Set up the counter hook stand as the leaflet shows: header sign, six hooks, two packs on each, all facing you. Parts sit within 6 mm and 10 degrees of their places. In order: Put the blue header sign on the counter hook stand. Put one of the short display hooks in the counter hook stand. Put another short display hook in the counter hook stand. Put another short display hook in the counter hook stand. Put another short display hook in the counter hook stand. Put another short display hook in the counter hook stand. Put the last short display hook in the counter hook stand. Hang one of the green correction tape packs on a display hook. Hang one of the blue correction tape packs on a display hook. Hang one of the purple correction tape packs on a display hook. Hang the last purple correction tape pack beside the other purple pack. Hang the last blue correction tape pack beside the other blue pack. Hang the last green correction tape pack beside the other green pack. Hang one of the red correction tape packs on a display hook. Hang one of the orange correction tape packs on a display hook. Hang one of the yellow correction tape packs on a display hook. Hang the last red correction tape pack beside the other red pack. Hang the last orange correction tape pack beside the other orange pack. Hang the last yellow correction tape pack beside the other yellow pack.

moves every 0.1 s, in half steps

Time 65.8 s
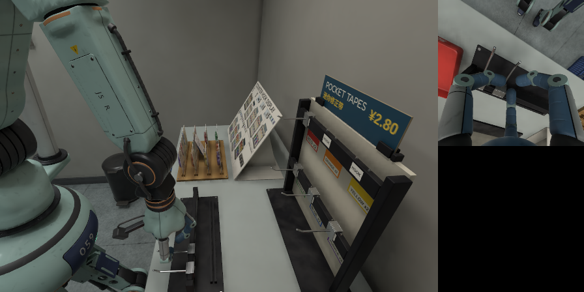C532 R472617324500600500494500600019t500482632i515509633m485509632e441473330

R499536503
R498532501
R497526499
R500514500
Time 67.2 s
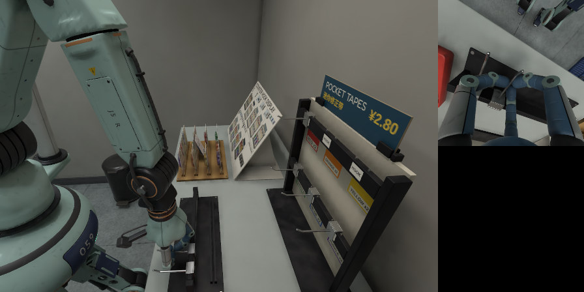C532 R471623324500600500493500600005t500488634i508506633m492505634e447478329

Ri495496499
Rt500505497i497497496m505497496
Rt500509495i494496493m509495494
Rt500511494i492495491m512493491
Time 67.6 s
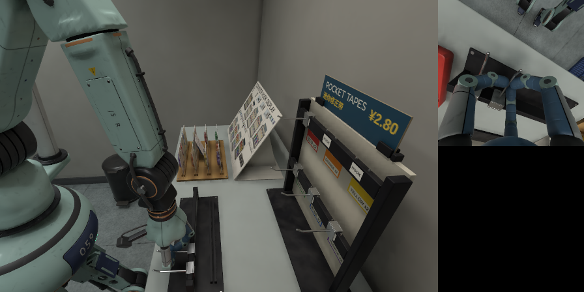C532 R471623324500600500493500600002t500488632i506504632m493504632e447478329

R500492500m510494492
R500482500
R500476500
R500474500t500506497i492495494m508495494
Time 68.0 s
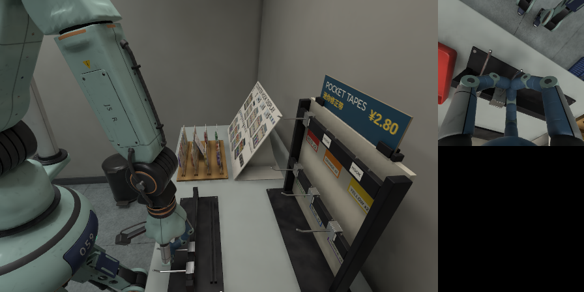C532 R471620324500600500493500600000t500490631i505504632m494504631e444475330

R500470500t500505497i494496495m507495495
R503460501
R509440504t500504498i495496496m506496496
R519422507
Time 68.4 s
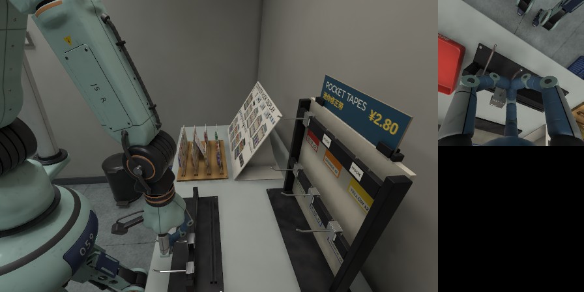C532 R472611325500600500493500600000t500490632i506504632m494504632e436470331

R537414517
R556418526
R568420528
R570420529
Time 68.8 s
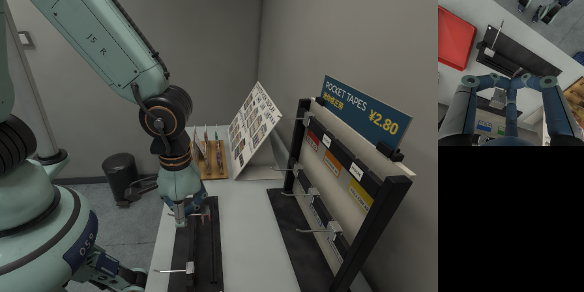C532 R481594328500600500493500600000t500490632i506504632m494504632e426464333

R568422528
R569420530
R569420530
R569422530
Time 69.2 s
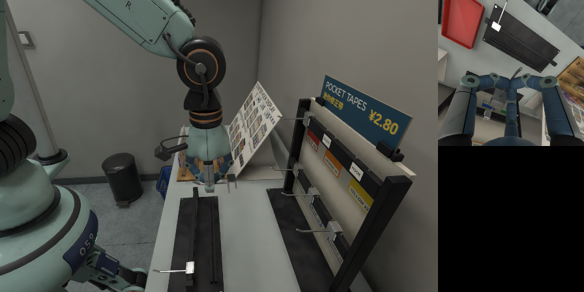C532 R498574335500600500493500600000t500490632i506504632m494504632e426464335

R570424529
R572430528
R580440525
R584450521
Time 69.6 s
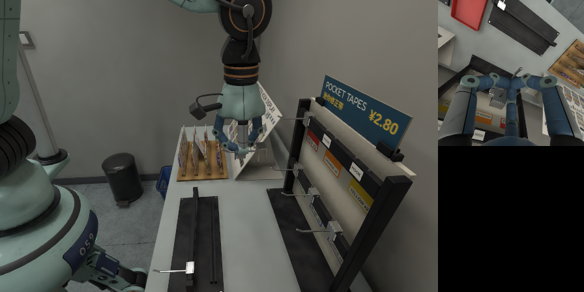C532 R514558341500600500493500600000t500490632i506504632m494504632e433468337

R586462517
R590472515
R590484512
R582492507
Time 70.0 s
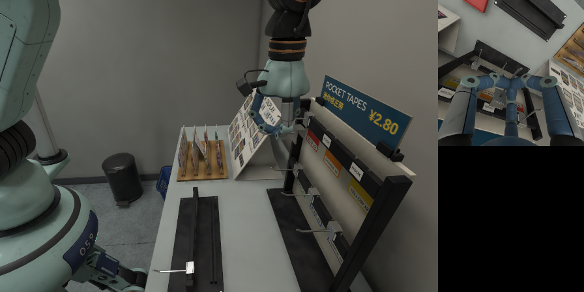C532 R531551344500600500493500600000t500490632i506504632m494504632e448478339

R564496504
R542500502
R520500502
R507500500
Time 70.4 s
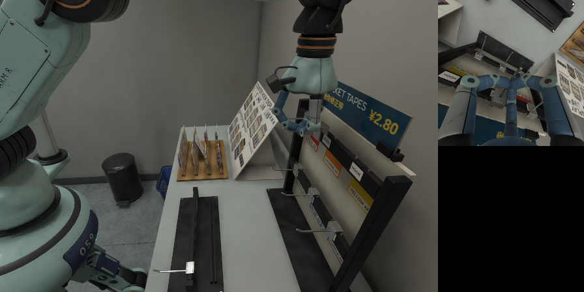C532 R543550345500600500493500600000t500490632i506504632m494504632e457487339

hold
hold
R507500500500504500500
R513500501501506502500
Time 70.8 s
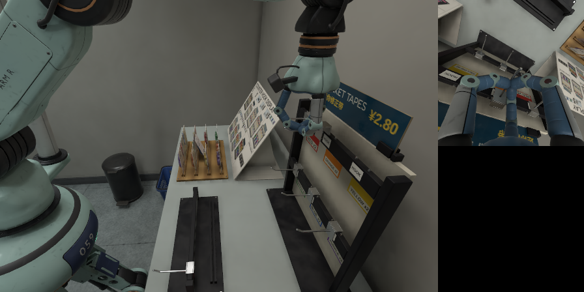C532 R545550345500600500495500600000t500490632i506504632m494504632e458488339

R518502503499506503500
R521500503499506503500
R519502504
R515504502
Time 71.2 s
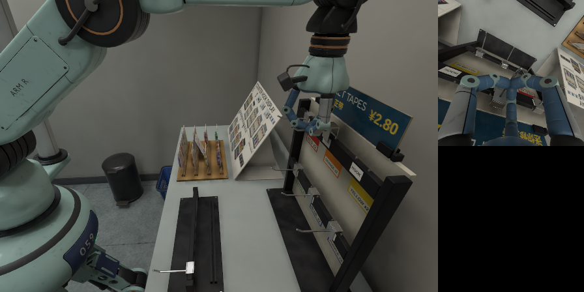C532 R549551346498600500498500600000t500490632i506504632m494504632e463495340

R509506499
R503510501
R500516500
R498520501
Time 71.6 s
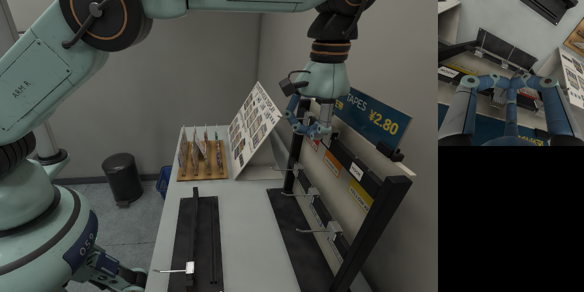C532 R549553346498600500498500600000t500490632i506504632m495504632e464496340

R498518501t500505497i493496495m506495495
R498516501
hold
Rt500506497i493496494m507495494
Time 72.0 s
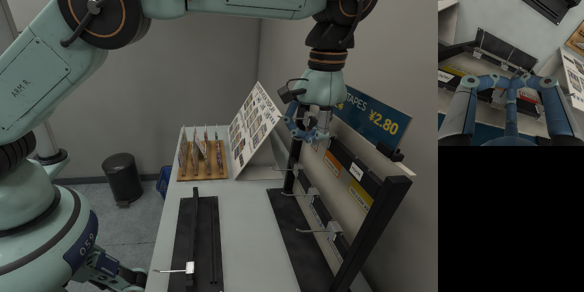C532 R549556346498600500498500600000t500490632i506504632m494504632e464495340

Rt500503498i496498497m504497497
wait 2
Rt500500499i499499498m500499498
Rt500495500i505503499m495502500
Rt500492501i509505500m491504501
Rt500492501m491504501
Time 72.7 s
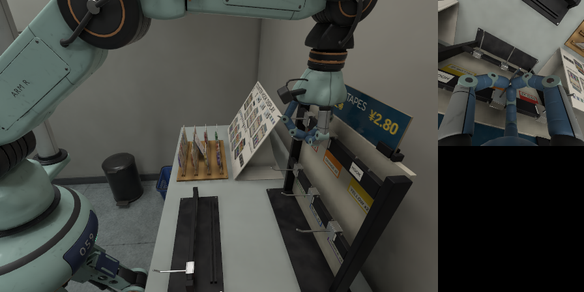C532 R549556346498600500498500600004t500488632i508505631m492505631e464495340

hold
Rt500499500
hold
Rm498501501
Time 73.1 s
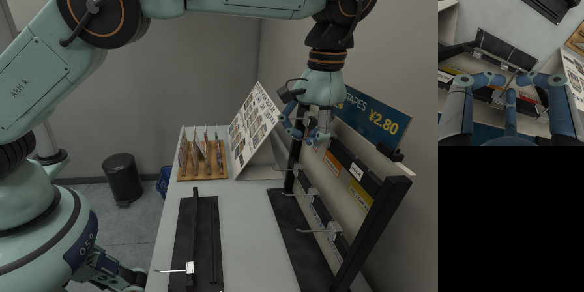C532 R549556346498600500498500600018t500482633i515509632m486508632e464495340

R498488501
R493474500
R477470498
R459474495
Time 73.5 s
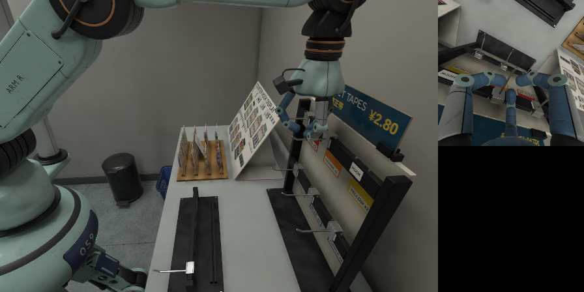C532 R547552346498600500498500600020t500482633i515509632m484509633e461492340

R433480495500496500500
R410490493501494497500
R395502488501496497500
R394514482502496499500
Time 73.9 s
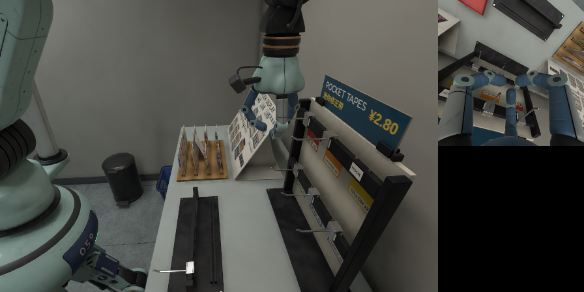C532 R526550344501600501495500600020t500482633i515509632m484509633e443474338

R401532475500496500500
R410550467
R421564460
R432572455
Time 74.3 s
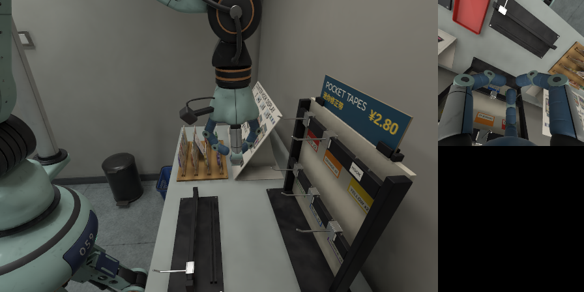C532 R507562336501600501494499600020t500482633i515509632m484509633e428465335

R436578455
R436578455
R436576455
R438576454
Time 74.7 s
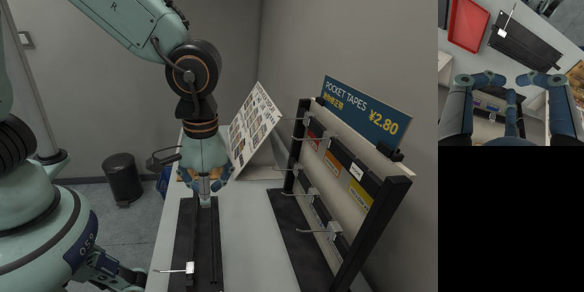C532 R493579327501600501494499600020t500482633i515509632m484509633e425464333

R438578454
R436578455
R436578455
R439578456
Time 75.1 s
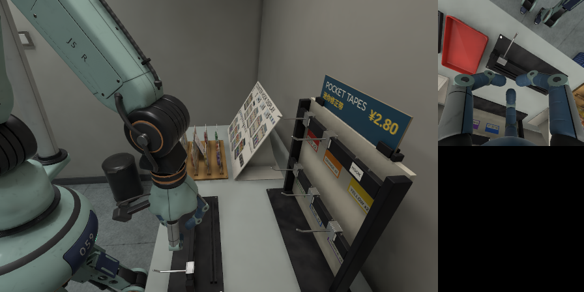C532 R479597317501600501494499600020t500482633i515509632m484509633e427465329

R450578465
R463574476498500501500
R481560488
R493542497
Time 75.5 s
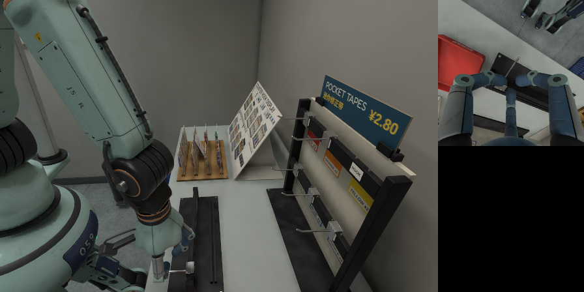C532 R472610312500600500494500600020t500482633i515509632m484509633e436470325

R499522498
hold
hold
hold
R499512503
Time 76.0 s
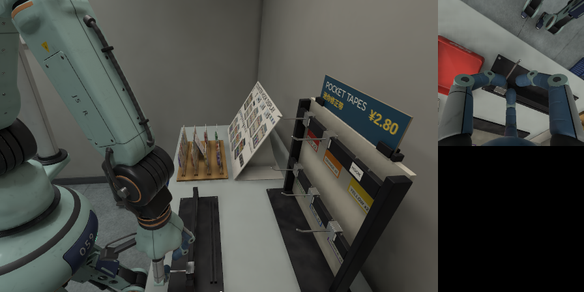C532 R472613312500600500494500600020t500482633i515509632m484509633e439472324

R498524504
R499532503
R499534503
R498530501
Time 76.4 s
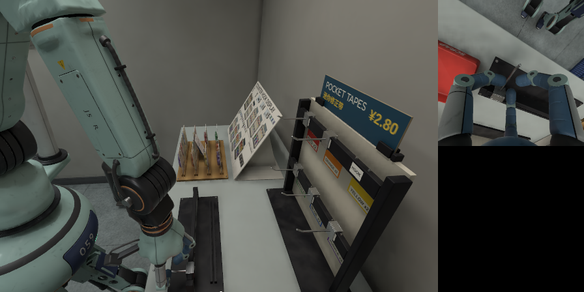C532 R472619313500600500494500600020t500482633i515509632m484509633e444476323

R500522500
R500512500
R500504500
hold
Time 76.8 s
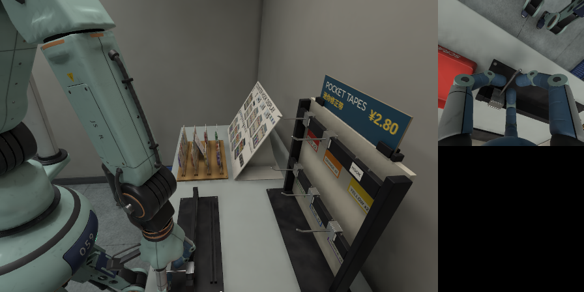C532 R472622313500600500494500600019t500482633i515509632m485509633e447478323

hold
Rt500505500i496498500m504497500
hold
Rt500505500i496498500m504497500
Rt500504500i496498500m505497500
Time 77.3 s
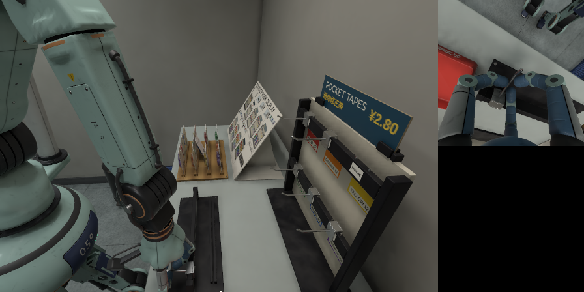C532 R472623313500600500494500600011t500487633i512507632m488507633e447478323

Rt500504500i496497500m504498500
Rt500499500i496497500m505498500
Ri496497500m500500499
Ri495497500
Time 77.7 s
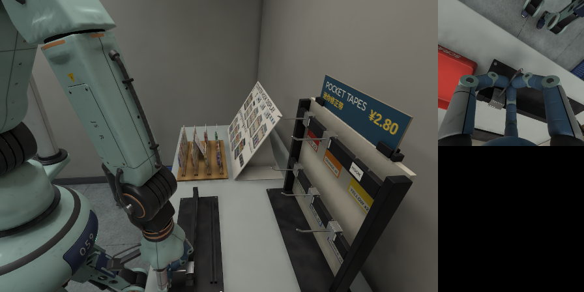C532 R472622313500600500494500600005t500487633i508505633m492505633e447478323

Rt500501499i497498499m500499499
Rt500504498i497498497m505497498
Rt500507496i494496493m510495494
Rt500509494i491494491m512494492
